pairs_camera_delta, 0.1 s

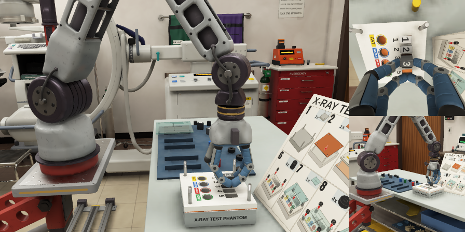R 129 147 666, 3 96 26, 100 -4 2, 23, tips 18 -19 147, 18 19 147, -18 7 143, -18 -5 143. Base. Camera 405, -3 -96 -26

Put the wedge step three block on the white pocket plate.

position x=+0 y=+3 z=+1 rotation rx=+0.0 ry=-0.2 rz=-0.1 grip=-15 thumb thumb_x=+0 thumb_y=+13 thumb_z=-5 index index_x=+0 index_y=-19 index_z=-7 middle middle_x=+0 middle_y=-7 middle_z=-3 ring ring_x=+0 ring_y=+7 ring_z=-3 | base forward=+0 left=+0 turn_left=+0.0
